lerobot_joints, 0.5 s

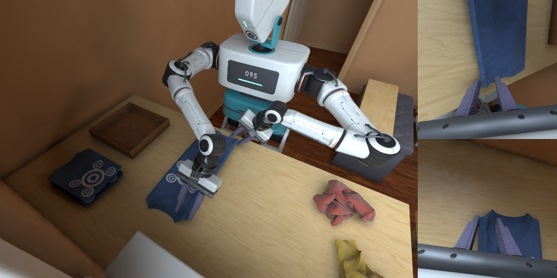R joints 101 -5 -112 58 -97 71 -114, 641 10 29, 46 -13 -88, -3 -99 13, 40. L joints 81 45 -86 140 -92 61 -87, 253 12 28, -10 -53 -85, 3 -85 52, 36. Torso joints 203. Base. Camera 880 241 690, -61 -36 -71, -51 86 0
{"right_j1.pos": 101.1, "right_j2.pos": -4.9, "right_j3.pos": -112.5, "right_j4.pos": 58.4, "right_j5.pos": -96.8, "right_j6.pos": 70.8, "right_j7.pos": -113.5, "right_grip.pos": 31, "left_j1.pos": 80.6, "left_j2.pos": 45.5, "left_j3.pos": -85.6, "left_j4.pos": 139.8, "left_j5.pos": -92.0, "left_j6.pos": 61.4, "left_j7.pos": -86.6, "left_grip.pos": 28, "t1.pos": 202.5, "forward.pos": 0.0, "left.pos": 0.0, "turn_left.pos": 0.0}

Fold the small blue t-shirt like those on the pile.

{"right_j1.pos": 101.3, "right_j2.pos": -6.6, "right_j3.pos": -111.8, "right_j4.pos": 56.2, "right_j5.pos": -96.1, "right_j6.pos": 71.7, "right_j7.pos": -114.3, "right_grip.pos": 39, "left_j1.pos": 81.5, "left_j2.pos": 48.9, "left_j3.pos": -83.9, "left_j4.pos": 141.0, "left_j5.pos": -88.4, "left_j6.pos": 62.2, "left_j7.pos": -89.1, "left_grip.pos": 32, "t1.pos": 202.5, "forward.pos": -0.1, "left.pos": 0.0, "turn_left.pos": 0.0}
